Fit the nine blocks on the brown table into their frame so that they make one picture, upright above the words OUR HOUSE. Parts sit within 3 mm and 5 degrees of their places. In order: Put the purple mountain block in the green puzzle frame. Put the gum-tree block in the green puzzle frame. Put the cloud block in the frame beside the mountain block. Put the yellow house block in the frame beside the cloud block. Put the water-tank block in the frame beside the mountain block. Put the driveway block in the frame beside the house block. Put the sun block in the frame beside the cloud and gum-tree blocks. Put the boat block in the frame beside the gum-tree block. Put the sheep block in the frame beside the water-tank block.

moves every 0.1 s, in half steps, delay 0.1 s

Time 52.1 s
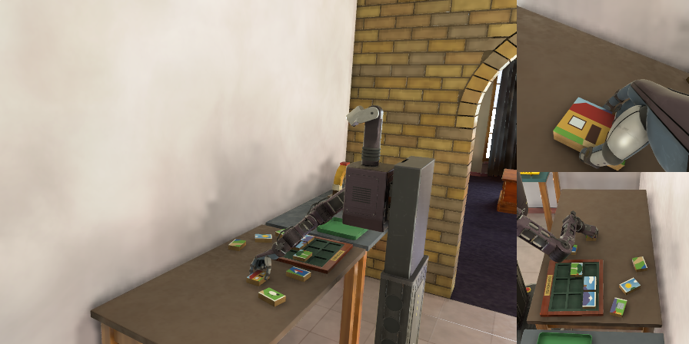C512 R503687629477590464415499552036t513507604i513573605m505537558r492533552l482533546e573639688

R500480500
R500476500t501513499m500500498r500500498l500501498
R503470505
R507466512
R515464527m500501498r500501499l500501499
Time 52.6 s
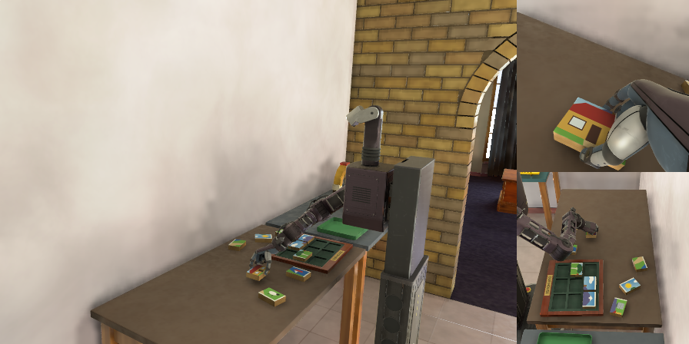C512 R504680631477590464415499552036t512507604i513573605m505537555r492533549l482534544e572636691

R521462543502498501500e516472548
R532466563504498499500e528468562
R541470576504500499500e543466570
R550476587504500499500r500501499e560468573
R555480592504500499500e574466575
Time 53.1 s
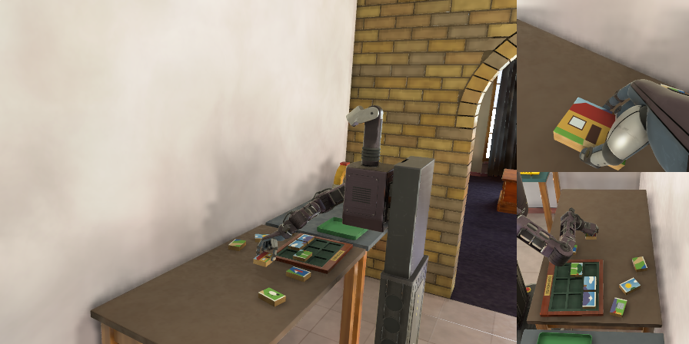C512 R512671647477591466414498552036t513507604i513573605m505538553r492534548l482535543e581629706

R561486592504498499500e584466570
R567490594506500500500e594462566
R570494590e598460557
R573498589504500499500e606458551
R576502586504498499500e611456542
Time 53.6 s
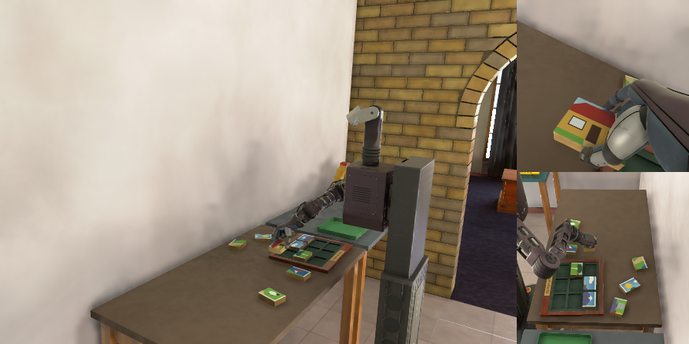C512 R529668670477593470414496551036t513507604i513573605m505538553r492535547l482535543e605619721

R578504584506498500500e614454530
R581508581506498500500e615452520
R583510575506500500500e613452511
R582514571504500501500e606452501
R581518567504500501500
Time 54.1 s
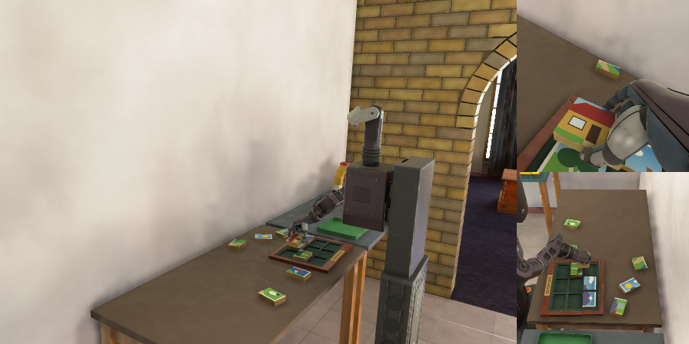C512 R548669688478594474414493550036t513507604i513573605m505538553r492535547l482535543e628610725

R577522559504500499500
R567526548504500499500
R550526537
R535524524502500499500
R519518514
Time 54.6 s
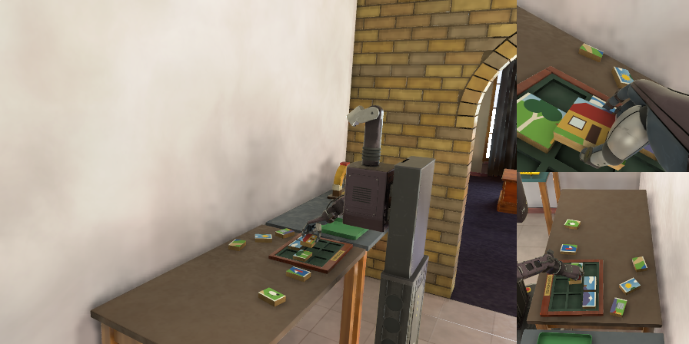C512 R565675702477595476414492550036t513507604i513573605m505538553r492535547l482535543e648601722

R507512504
hold
R499504498
hold
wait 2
R498508499
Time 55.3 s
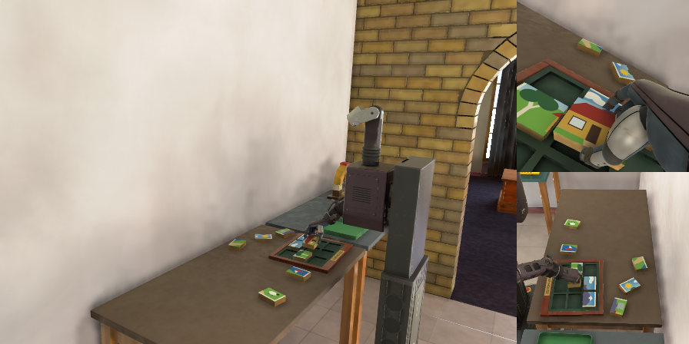C512 R566677702478595477414492550036t513507604i513573605m505538553r492535547l482535543e648601722

R498514499
R498520499
R498524499
R498522499
R498516499t502513500i500487500r500501499
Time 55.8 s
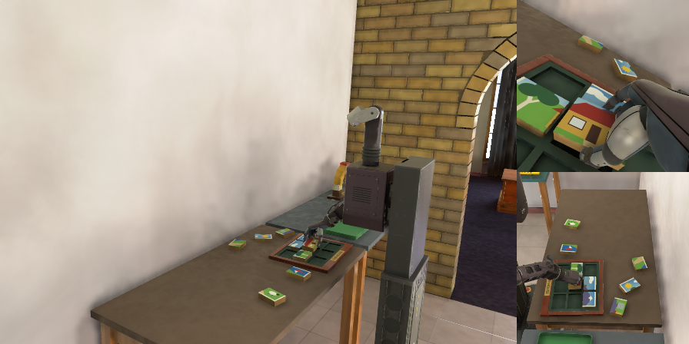C512 R566681703478595477414492550036t513507604i513573605m505538553r492535547l482535543e647603722

R501510498
R503508497
R501508498497500497500
R498508499496500493500
R496508499496500493500
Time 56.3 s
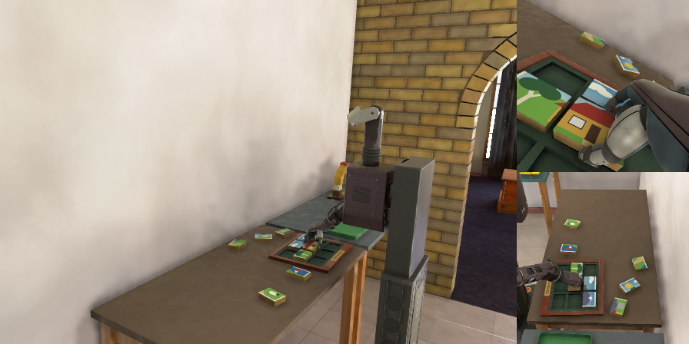C512 R566683703480595475414495550036t514507605i512573605m505538553r492536547l482535543e646604723

R497510497
R497510497493500502500
R498510499488500507500
R499508502485500508500
R501508502485500508500
